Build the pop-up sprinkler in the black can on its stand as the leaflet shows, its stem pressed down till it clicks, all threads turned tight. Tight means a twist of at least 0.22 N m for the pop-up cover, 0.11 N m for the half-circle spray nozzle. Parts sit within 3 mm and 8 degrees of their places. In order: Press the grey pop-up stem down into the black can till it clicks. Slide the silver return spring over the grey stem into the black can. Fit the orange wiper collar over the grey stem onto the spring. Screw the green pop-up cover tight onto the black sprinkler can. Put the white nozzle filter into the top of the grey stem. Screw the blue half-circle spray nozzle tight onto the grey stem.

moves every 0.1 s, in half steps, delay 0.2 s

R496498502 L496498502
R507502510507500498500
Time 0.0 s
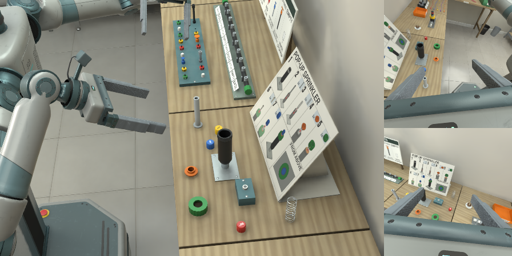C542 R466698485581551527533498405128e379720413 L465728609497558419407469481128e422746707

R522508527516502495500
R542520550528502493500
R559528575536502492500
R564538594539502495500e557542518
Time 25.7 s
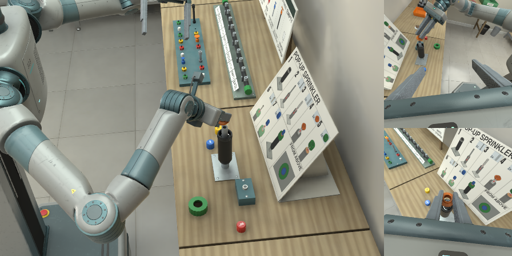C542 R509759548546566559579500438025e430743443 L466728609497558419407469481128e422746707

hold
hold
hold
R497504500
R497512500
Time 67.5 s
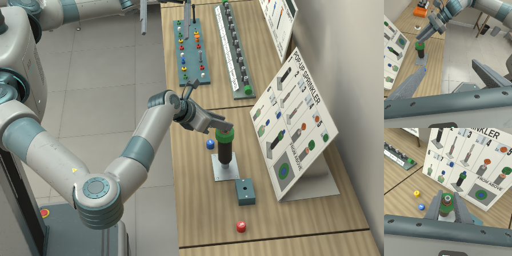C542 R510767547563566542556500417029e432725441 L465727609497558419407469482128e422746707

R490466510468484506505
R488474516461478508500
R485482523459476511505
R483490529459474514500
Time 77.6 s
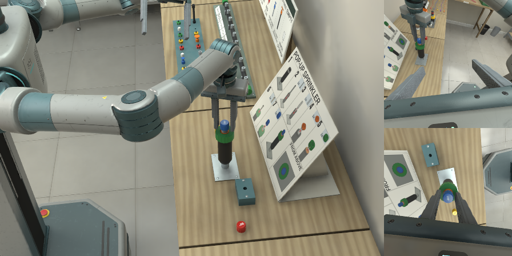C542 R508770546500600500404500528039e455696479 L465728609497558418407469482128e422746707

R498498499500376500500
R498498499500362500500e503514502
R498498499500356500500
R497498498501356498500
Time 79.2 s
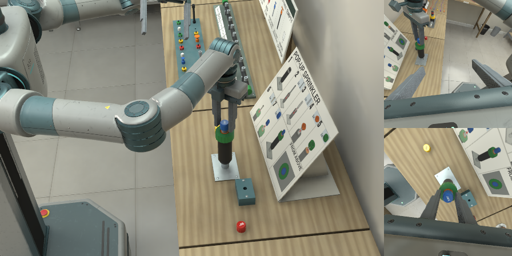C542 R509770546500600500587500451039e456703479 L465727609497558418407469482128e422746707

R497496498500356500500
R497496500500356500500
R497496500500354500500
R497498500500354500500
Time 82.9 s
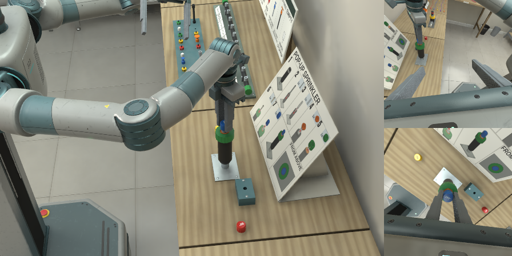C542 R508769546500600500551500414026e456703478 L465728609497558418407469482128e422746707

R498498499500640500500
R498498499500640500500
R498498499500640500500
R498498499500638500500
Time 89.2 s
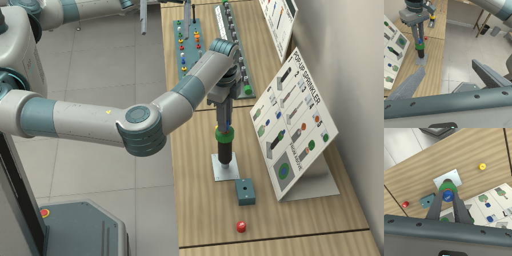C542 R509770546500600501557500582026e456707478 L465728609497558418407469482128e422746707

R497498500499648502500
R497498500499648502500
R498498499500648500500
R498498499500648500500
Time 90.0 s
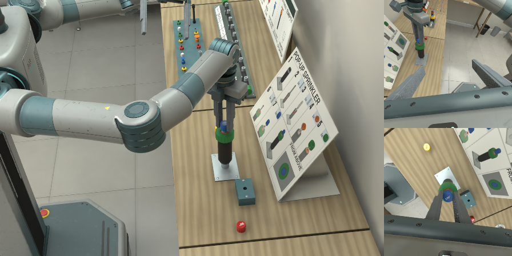C542 R508770546500600500577500436026e456704478 L465728609497558418407469482128e422746707

R498498499500648500500
R498498499500648500500
R498498499500646500500e499490504
R498498499501648498500
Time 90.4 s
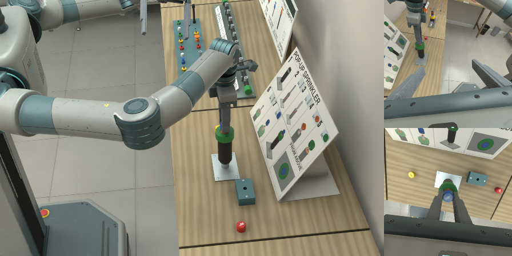C542 R508770546500600500504500400026e456702479 L465728609497558418407469481128e422746707

R498498499501648498500
R498498499501648498500
R498498499501648498500e499486504
R498498499500646500500
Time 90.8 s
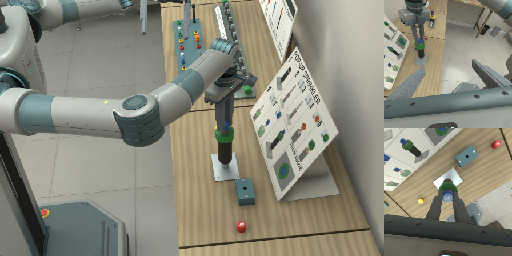C542 R508770546500600500429500429026e455700479 L465728609497558418407469482128e422746707

R498498499500648500500
R498498499500622500500
R498498499498580499500
hold
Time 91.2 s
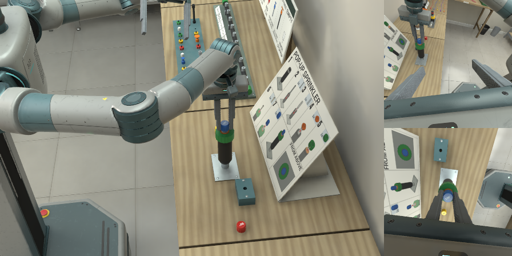C542 R508770546499600500400499504026e455697479 L465727609497558418407469482128e422746707

hold
hold
hold
R498498499500500500513
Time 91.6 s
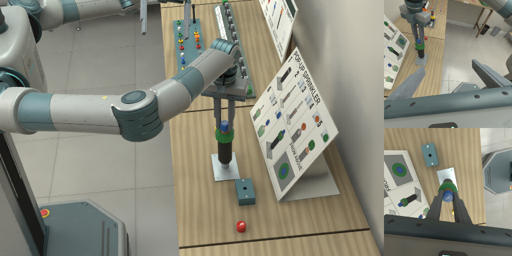C542 R508770546499600500404499528026e455696479 L465728609497558418407469482128e422746707

hold
hold
hold
R496498499500492497500
R496498499500454497500
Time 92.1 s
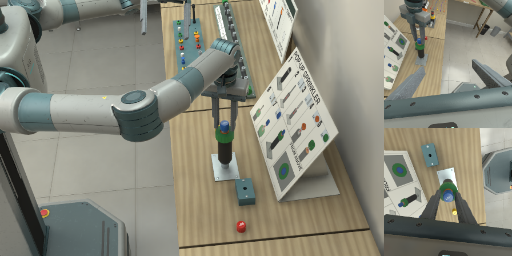C542 R509770546499600500404499528039e455696479 L465728609497558418407469482128e422746707

R497498498501410498500
R498498499500376500500
R498498499500362500500
R498498499500358500500e505512506
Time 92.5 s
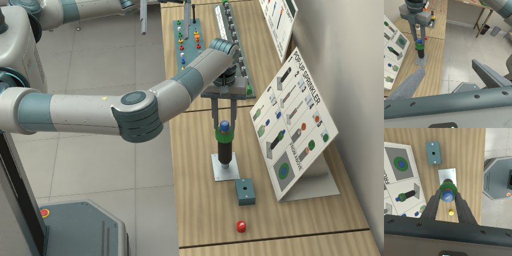C542 R508770546500600500400500509039e455697479 L465727609497558418407469482128e422746707

R497500500500356500500
R497498500500356500500
R497498500501354498500
R498498499501356498500
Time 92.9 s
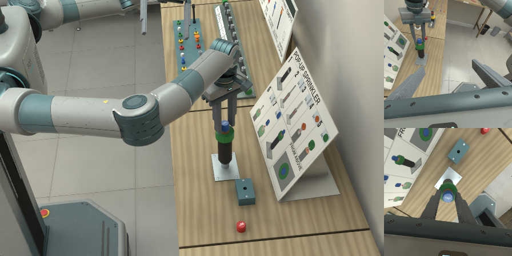C542 R508770546500600500423500436039e455699479 L465728609497558418407469481128e422746707

R497498498500356500500
R497498498500356500500
R498498499500356500500
R498498499501354498500e504506505
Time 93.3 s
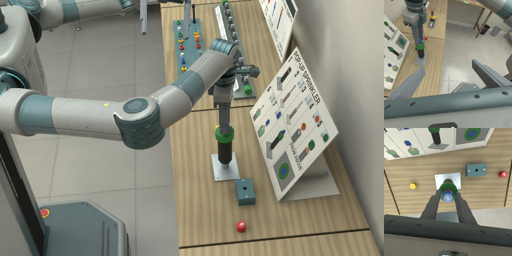C542 R508770546500600500494500400039e456702478 L465728609497558418407469482128e422746707

R498498499501356498500
R498498499501356498500
R498498499500356500500
R498498499500354500500
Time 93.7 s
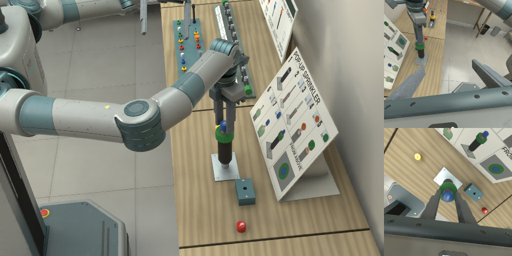C542 R509770546500600500568500427039e456703478 L465728609497558418407469481128e422746707

R497498500500354500500
R497498500500356500500
R496498499500356500500
R497498498500356500500
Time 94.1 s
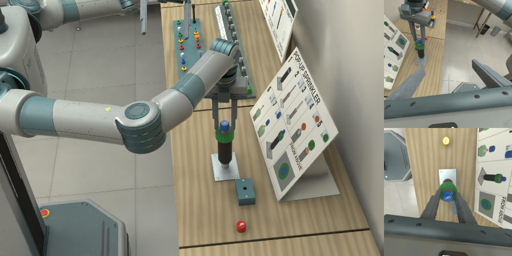C542 R509770546500600500600500500039e456705478 L465728609497558418407469481128e422746707

R498500499500356500500e500504503
R498500499501356498500
R497498500501356498500
R497498500500356500500
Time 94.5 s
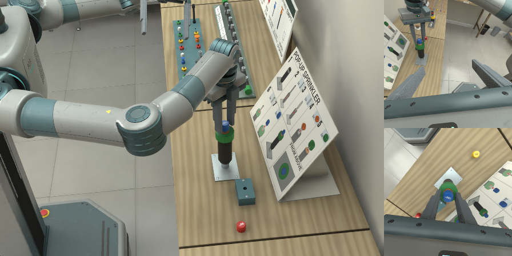C542 R508770546500600500569500572039e456707478 L465727609497558418407469482128e422746707

R497498500500356500500
R498498499500354500500
R498498499500362500500
R497498498498400499500
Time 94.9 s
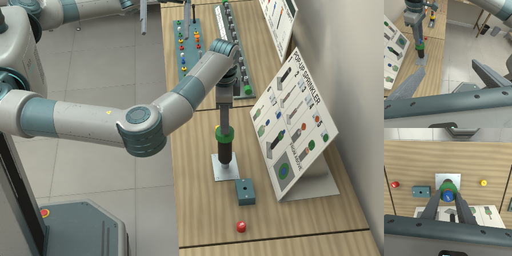C542 R508770546500600500495500600039e456707478 L465727609497558418407469482128e422746707

hold
hold
R497498500500494500500
hold
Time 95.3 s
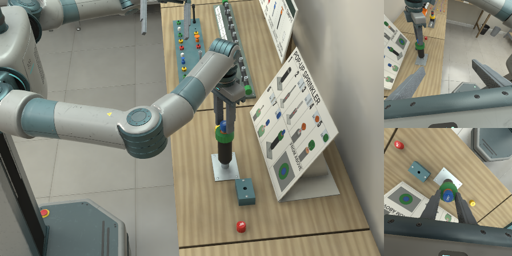C542 R508770546500600500437500578039e456708478 L465728609497558418407469482128e422746707

hold
R498498499
hold
R498498499501502498480
hold
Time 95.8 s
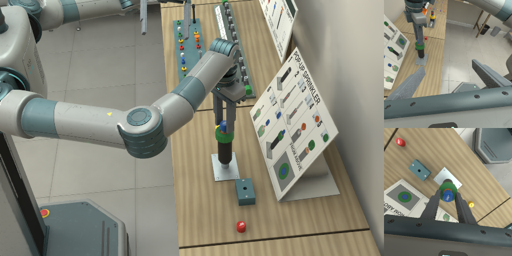C542 R508770546500600500436500577039e457708478 L465728609497558418407469482128e422746707

hold
R498498499500500500500
R498498499500524500500
R498498499500568500492
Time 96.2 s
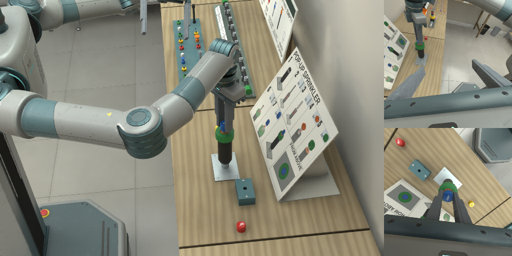C542 R508770546500600500436500577026e456709478 L465728609497558418407469482128e422746707

R497498498500610500500e500494503
R497498498500636500500
R498498499500644500500
R498498499500646500500
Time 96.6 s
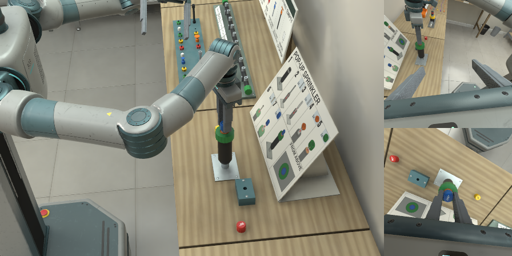C542 R508770546500600500470500595026e456708478 L465727609497558418407469482128e422746707

R497498500500648500500
R497498500500648500500e501490506
R497498500500648500500
R497498500500646500500
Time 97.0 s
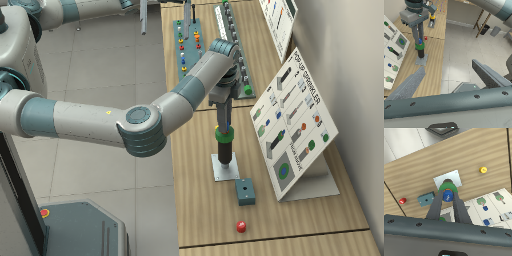C542 R508770546500600500549500587026e456707478 L465728609497558418407469482128e422746707

R498498499500646500500
R498498499500648500500
R498498499500648500500
R497498500500648500500e501492506
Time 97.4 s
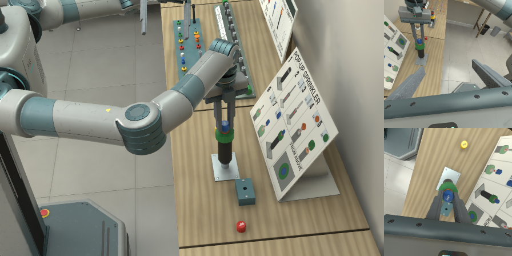C542 R508770546500600500597500523026e456705478 L465728609497558419407469482128e422746707

R497498500500648500500
R497498500500648500500
R498498499500648500500
R498498499500646500500e499490504
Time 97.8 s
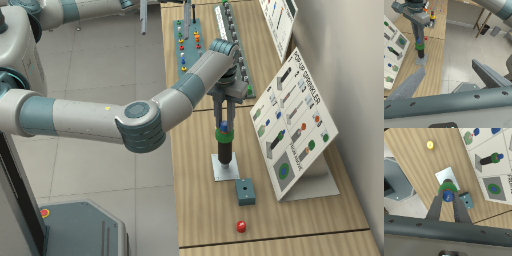C542 R508770546500600500582500443026e456704478 L465727609497558419407469482128e422746707

R498498499500646500500
R498498499500646500500
R498498499500648500500
R498498499501648498500
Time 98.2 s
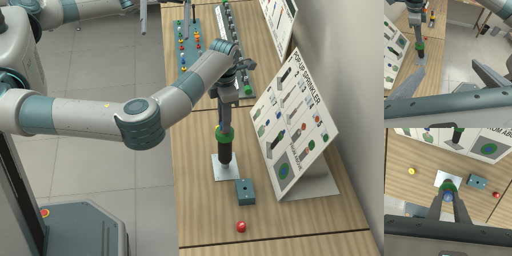C542 R508770546500600500515500401026e456702479 L465728609497558418407469482128e422746707

R498498499501648498500e501488506
R498498499501648498500
R498498499501648498500
R498498499501648498500
